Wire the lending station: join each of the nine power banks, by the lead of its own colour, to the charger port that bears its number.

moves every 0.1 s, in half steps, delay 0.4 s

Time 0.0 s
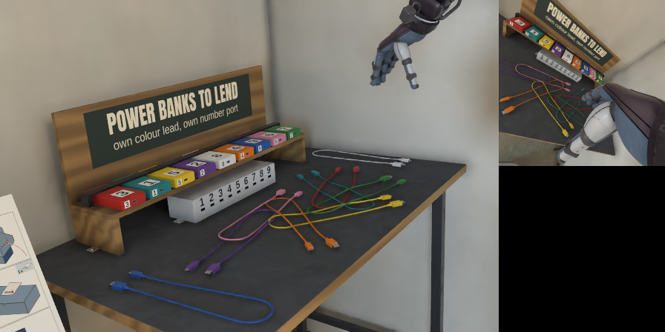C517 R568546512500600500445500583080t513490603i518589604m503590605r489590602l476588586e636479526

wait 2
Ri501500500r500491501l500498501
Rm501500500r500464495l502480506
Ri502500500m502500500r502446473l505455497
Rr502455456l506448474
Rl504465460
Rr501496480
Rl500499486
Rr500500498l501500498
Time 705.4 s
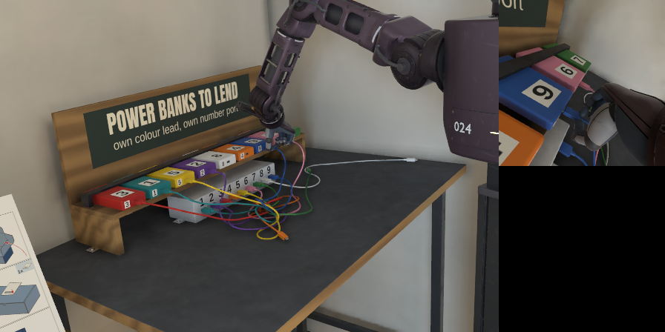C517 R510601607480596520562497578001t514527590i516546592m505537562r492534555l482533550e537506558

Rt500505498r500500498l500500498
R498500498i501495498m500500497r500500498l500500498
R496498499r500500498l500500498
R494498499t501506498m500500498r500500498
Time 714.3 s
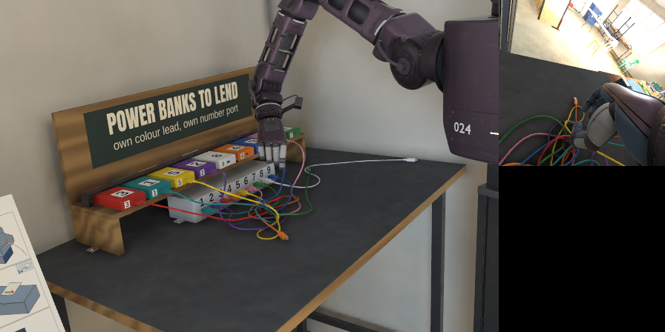C517 R511595541501600500499500400011t515523591i514556592m505536562r492533555l482533550e540495553

R495502468500536500500
R495502470498536502500
R495502470500538502500
R495502468500538500500
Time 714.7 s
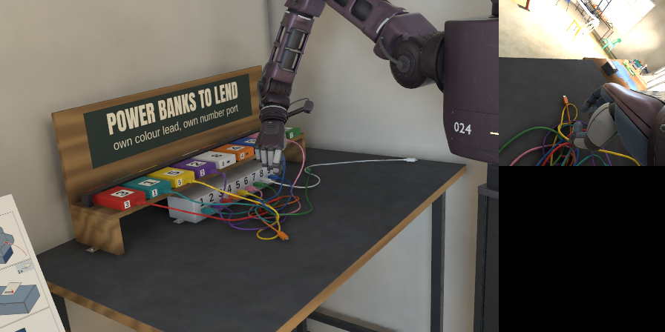C517 R510596535501600500471500404011t515523591i514556592m505536562r492533555l482533550e543493554

R495500468500536500500
R493502471500536500500
R495502470500538500500
R495504470500538500500
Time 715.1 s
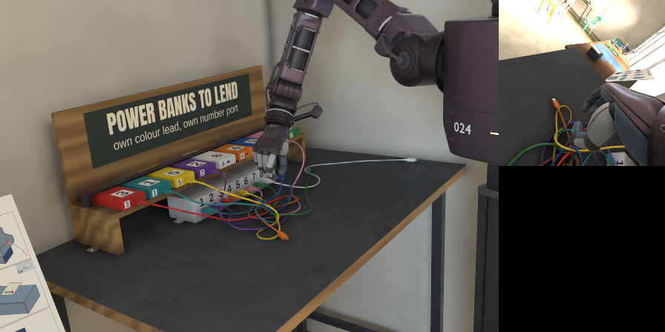C517 R509597529500600500446500416011t515523591i514556592m505536562r492533555l482533550e549495558

R497510470500536500500
R495520470500534500500
R492548477500526502500
R494572485502516502500
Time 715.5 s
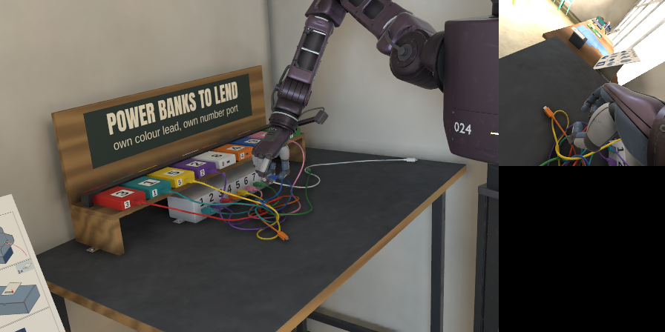C517 R507597523501600500425500434011t515523591i514556592m505536562r492533555l482533550e559506569

R497566492
R499546496
R502522498500500500500
hold
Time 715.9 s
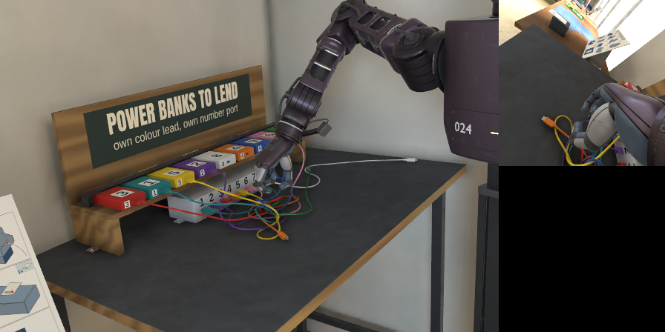C517 R507605518500600499413500451011t515523591i514556592m505536562r492533555l482533550e559525574

hold
hold
R504506489500496500500
R507514481500492500500
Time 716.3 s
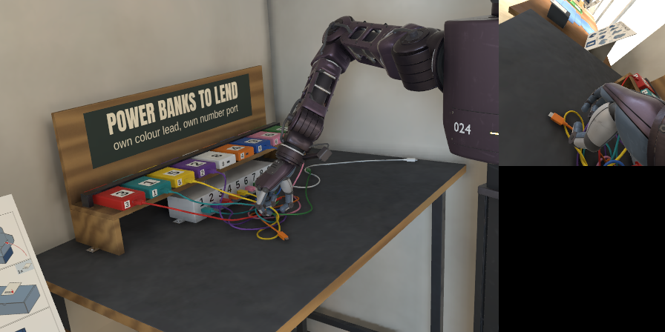C517 R506613518500600500412500453011t515523591i514556592m505536562r492533555l482533550e556529573

R509524478500490500500
R507532483500492500500
R506538489
R501536496
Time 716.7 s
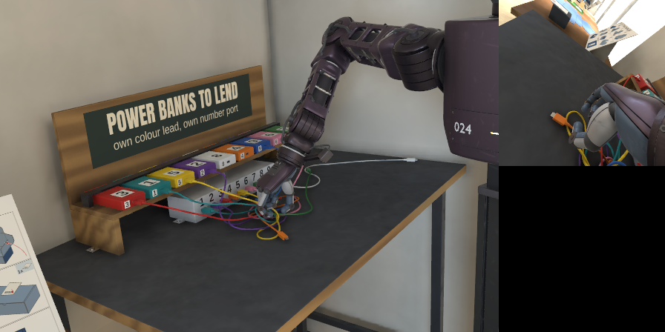C517 R507615516500600500413500450011t515523591i514556592m505536562r492533555l482533550e555530573

R500530498
R500524498
R498514502
R499508504
